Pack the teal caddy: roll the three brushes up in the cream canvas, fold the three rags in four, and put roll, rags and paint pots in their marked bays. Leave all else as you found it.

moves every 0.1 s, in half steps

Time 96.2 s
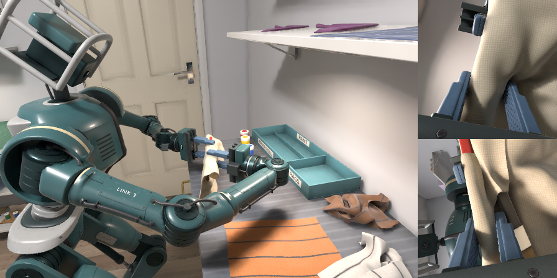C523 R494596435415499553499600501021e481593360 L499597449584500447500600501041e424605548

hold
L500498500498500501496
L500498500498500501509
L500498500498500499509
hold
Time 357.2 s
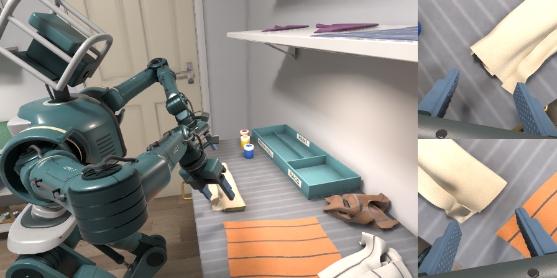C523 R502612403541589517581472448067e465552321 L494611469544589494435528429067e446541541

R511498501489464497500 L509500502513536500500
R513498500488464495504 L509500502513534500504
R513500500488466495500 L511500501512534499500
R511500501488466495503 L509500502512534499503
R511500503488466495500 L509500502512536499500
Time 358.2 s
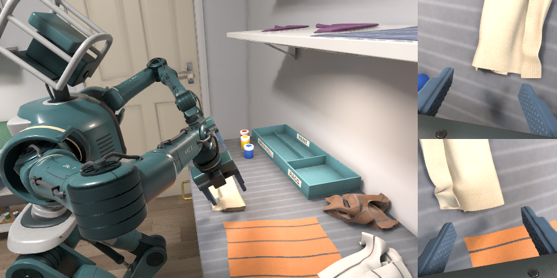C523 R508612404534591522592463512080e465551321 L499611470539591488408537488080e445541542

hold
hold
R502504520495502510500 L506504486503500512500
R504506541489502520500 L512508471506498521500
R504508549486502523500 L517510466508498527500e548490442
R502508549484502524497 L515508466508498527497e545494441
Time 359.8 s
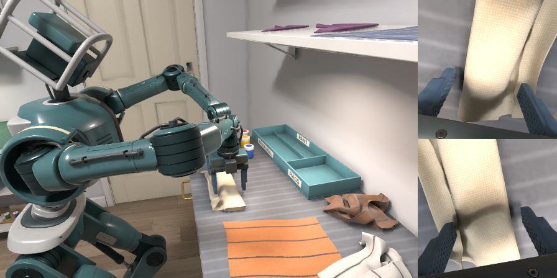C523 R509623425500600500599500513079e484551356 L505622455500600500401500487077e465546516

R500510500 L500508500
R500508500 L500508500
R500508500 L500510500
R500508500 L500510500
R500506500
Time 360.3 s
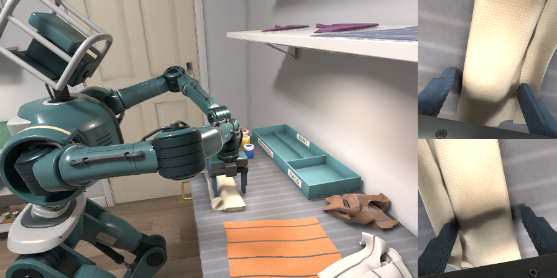C523 R509625425500600500599500513079e484553356 L505625455500600500401500487077e465548516

hold
hold
R502500499500500500497 L501500502500500500497
L502498501500500500496
R502500499500500500497
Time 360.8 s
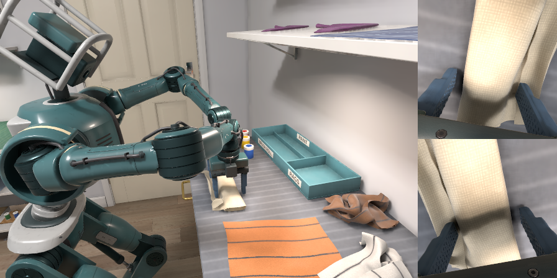C523 R509626425500600500599500513073e484553356 L505625455500600500401500487073e465548516

L500500500500500500497
R500500500500500500497
L500500500500500500497
R500500500500500500497
L500500500500500500497
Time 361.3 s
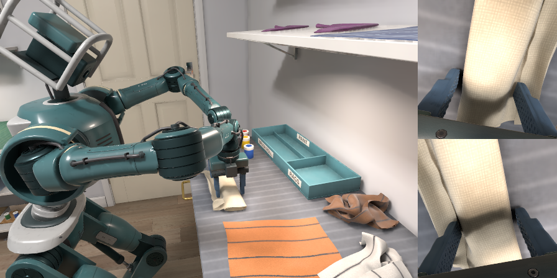C523 R509626425500600500599500513067e484553356 L505625455500600500401500487064e465548516

R500500500500500500497
L500500500500500500497
R500500500500500500497
L500500500500500500497
R500500500500500500497
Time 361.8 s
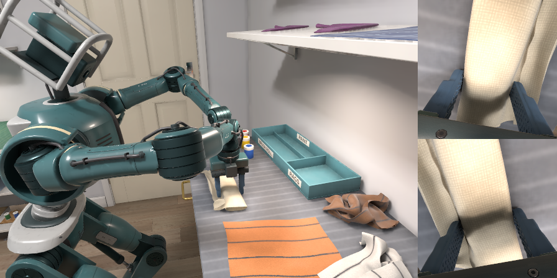C523 R509626425500600500599500513058e484553356 L505625455500600500401500487058e465548516

L500500500500500500497
R500500500500500500497
L500500500500500500497
R500500500500500500497
L500500500500500500497
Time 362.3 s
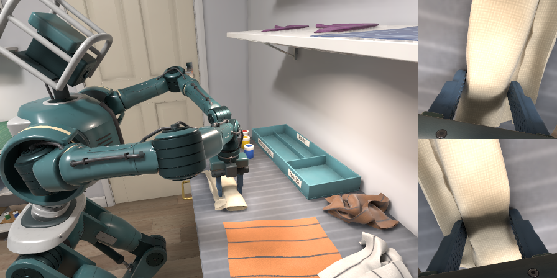C523 R509626425500600500599500513052e484553356 L505625455500600500401500487049e465548516

R501500502500500500497
L500500500500500500497
hold
L500500500500500500497
hold
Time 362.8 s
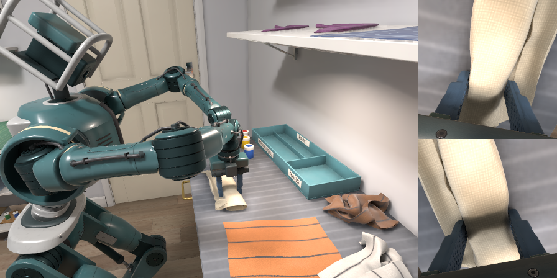C523 R509625425500600500599500513050e484553357 L505625455500600500401500487043e465548516

L500500500500500500497
hold
hold
hold
R502494499 L502494499
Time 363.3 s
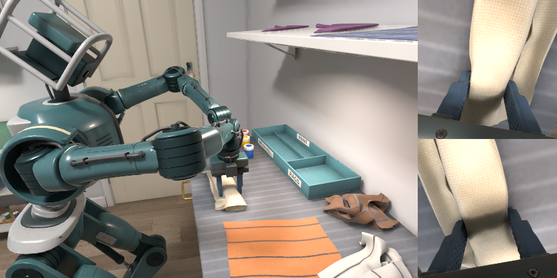C523 R509625425500600500599500513050e484553357 L505624455500600500401500487041e465548516

R502488499 L502488499
R502484499500500500497 L502484499
R502482499500500500496 L502482501e496486499
R509478502501500496500 L509478502501500496500
R515476502502500491497 L515476502502500491497
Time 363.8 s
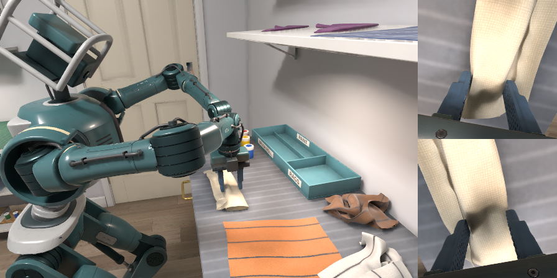C523 R511620425502600500599498513042e484551356 L506619455502600501401502487040e464545515

R518476503502500491500 L520474503502500491496
R518476503500500492497 L518476503500500492500
R513484500 L511486501501500496497
R504496501501500498497
R500502500 L499500498500500500497
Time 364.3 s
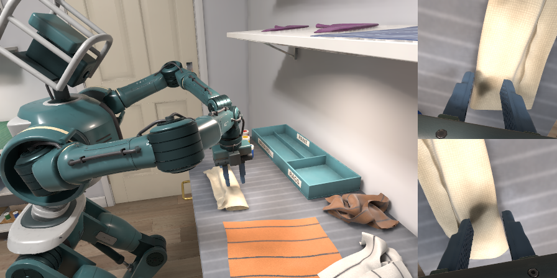C523 R514616426507600501599493513036e483549356 L509615455507600501401507487030e464543515

R498500501500500500497e499490502 L500500500
Re499492502 L501500502500500500497
R500500500500500500497
L500500500500500500497
R502500499500500500497
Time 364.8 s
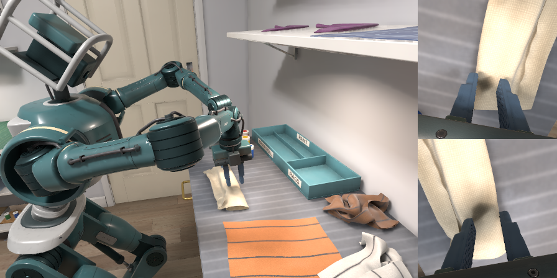C523 R514616426507600501599493513030e483548356 L509615455507600501401507487024e464543516

R500500500 L500500500500500500497
R500500500500500500497 L500500500
L500500500500500500497
R500500500500500500497
L500500500500500500497
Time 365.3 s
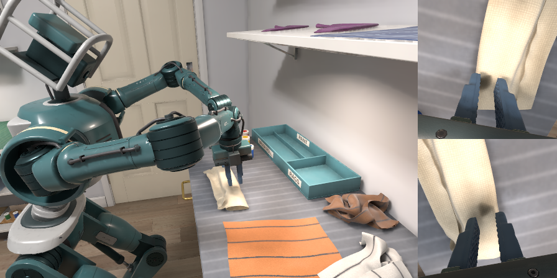C523 R514616426507600501599493513021e483548356 L509615455507600501401507487015e464543516

R500500500500500500497
L500500500500500500497
R500500500500500500497
L500500500500500500497
R500500500500500500497
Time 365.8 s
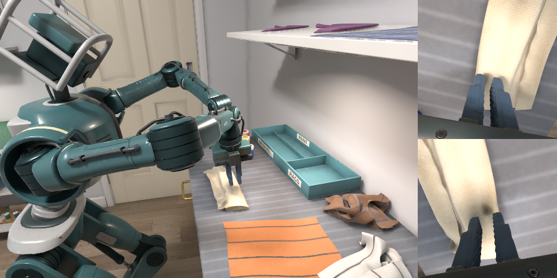C523 R514616426507600501599493513015e483548356 L509615455507600501401507487009e464543516

L500500500500500500497
R500500500500500500497
R500500500500500500526 L500500500500500500534
R500500492 L497502505
R498502478499500502540 L492502515499500502540
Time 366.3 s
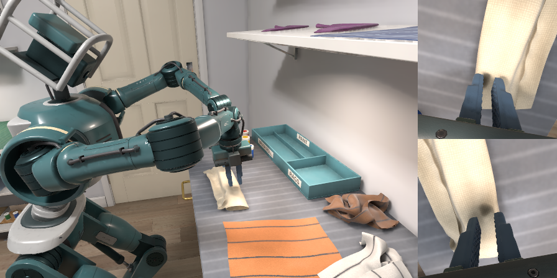C523 R514616424507600501599493513023e483548356 L509615456506600501401506487017e464543516

R495502470499500504500 L487504520499500504534
R495502470499500504532 L487504520499500504535
R495502468499500504500 L487504520
R495502468499500504525 L487504520501500504528
R495502468 L490504522499500504500
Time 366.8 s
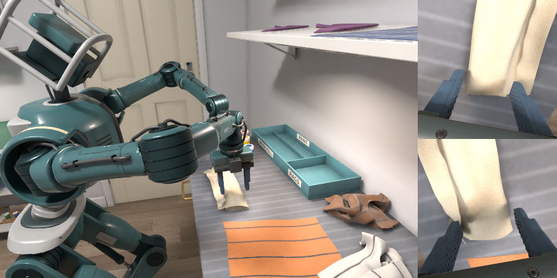C523 R512617416503600500599497513068e481549348 L506616462503600501401503487062e461543521

R497502470499500504518 L490504522499500504521
R497502470 L487504520
R497502468499502504500e489496476 L487504520499500504500
R497502476 L492502515
hold
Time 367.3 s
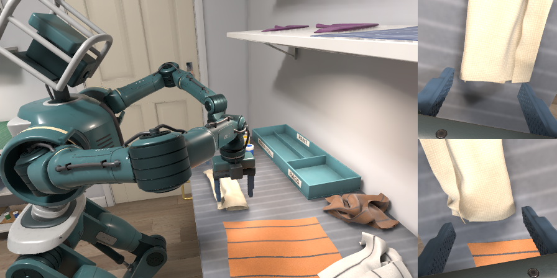C523 R511617408500600500599500513081e478549342 L503617467500600500401500487078e459544526

R499500498
L500500500
hold
R500514500 L501512502
R500536500 L499532502e504510499
R500542500 L499536502e505510496
R501526502 L500524500
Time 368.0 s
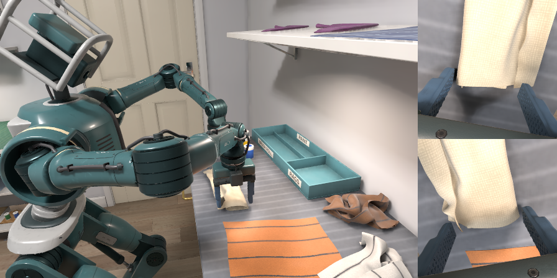C523 R511623408500600500599500512081e479552342 L503623467499600500401499487078e460546526

R501514502 L500514500
R500512500 L500514500
R500510500 L500510500
hold
hold
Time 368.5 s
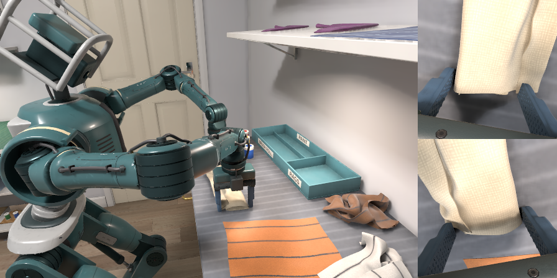C523 R511626408500600500599500512081e480553343 L503625467500600500401500487078e460547526

hold
R500500500500500500497 L500500500500500500497
hold
R500500500500500500497
L500500500500500500497
R500500500500500500497
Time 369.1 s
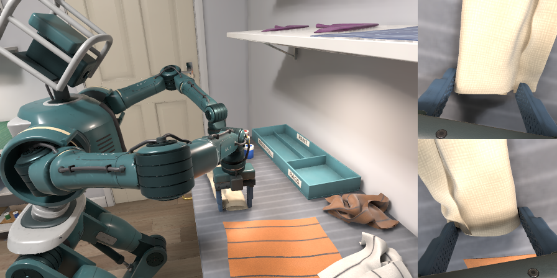C523 R511626408500600500599500512075e480553343 L503625467500600500401500487072e460547526

L500502500500500500497
hold
hold
R500500500500500500497 L502500499500500500497
R500500500500500500496
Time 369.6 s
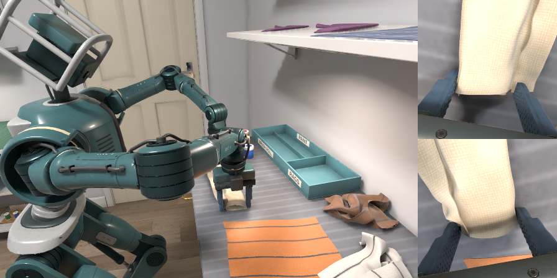C523 R511626408500600500599500512069e480553343 L503625467499600500401499487066e460548526

R501500502500500500497 L499500498500500500497
hold
hold
hold
R500500500500500500497 L500500500500500500497
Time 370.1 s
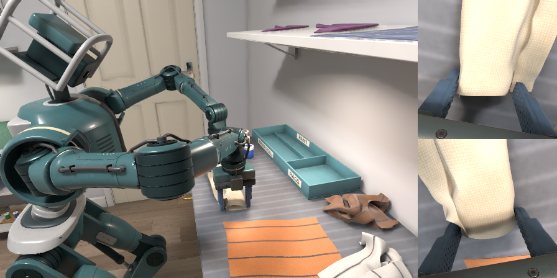C523 R511626409500600500599500512067e480553343 L503625467499600500401499487063e460548526

R500500500500500500508
R500500500500500500497 L500500500500500500497
hold
R500500500500500500497
hold
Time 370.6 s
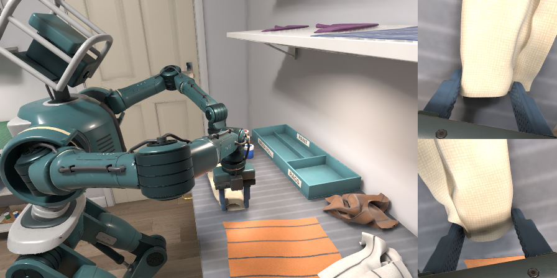C523 R511626409500600500599500512058e480553343 L503625467499600500401499487058e460548526

hold
hold
R500500500500500500497 L500500500500500500497
R500500500500500500496 L502500499500500500496
R500500500500500500497 L502502499500500500508
L499502498500500500497
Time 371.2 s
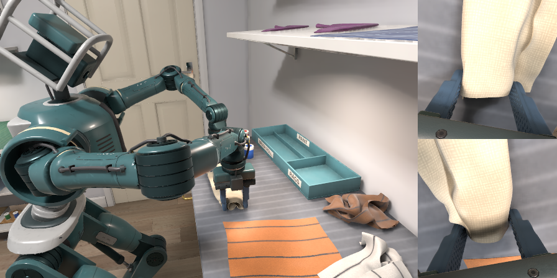C523 R511626409500600500599500512052e480553343 L503625467499600500401499487054e460548526

hold
L500500500
R501500502500500500497 L500500500500500500497
R501500502500500500508
R498500501500500500497 L500500500499500498497
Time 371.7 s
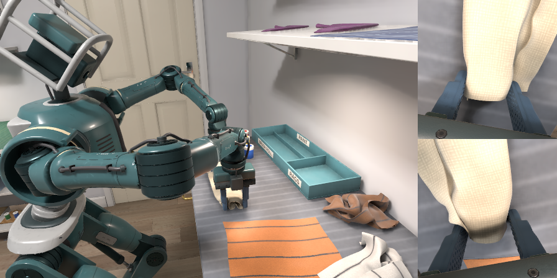C523 R511626409500600500599500512049e480553343 L503625467499600500401499487045e460548526

hold
R500500500500500500497 L500500500502500499497
hold
L502500499500500500500
hold
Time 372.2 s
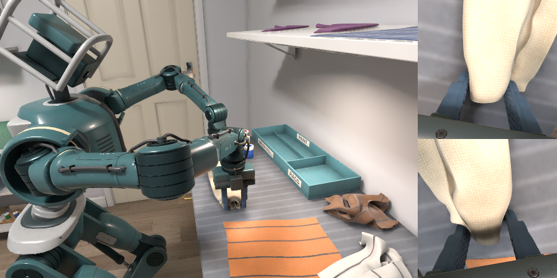C523 R511626409500600500599500512043e480553343 L503625467500600500401500487042e460548525

hold
hold
R500500500500500500497 L500502500500500500497
R501500502500500500508 L500502500500500500496
R501500502500500500497
hold
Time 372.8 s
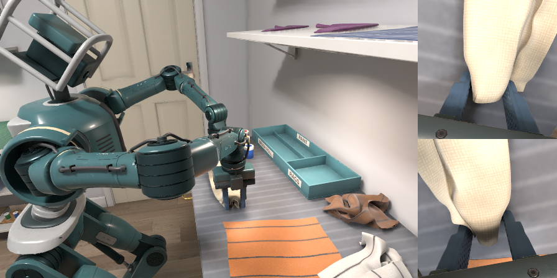C523 R511626409500600500599500512037e480553343 L503625467500600500401500487038e460548525

hold
hold
R500500500500500500497 L499500498500500500497
R500500500500500500508 L501500498500500500508
L501500498500500500497
R500500500500500500497
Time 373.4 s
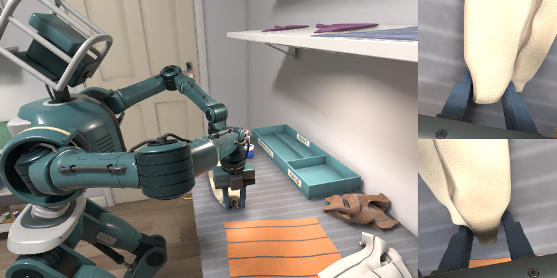C523 R511626409500600500599500512036e480553343 L503625466500600500401500487032e461548525

hold
hold
R501500502500500500497 L500500500500500500497
L499500498500500500508
hold
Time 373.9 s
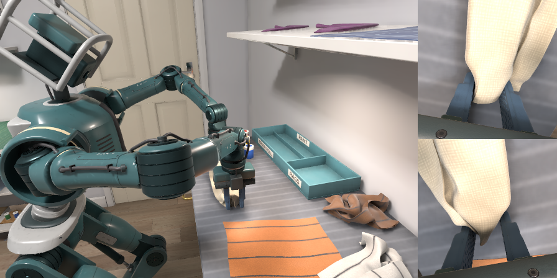C523 R511626409500600500599500512030e480553344 L503625466500600500401500487030e461548525

hold
L500500500500500500497
L500500500500500500496
L500502500500500500490
L502502499500500500503
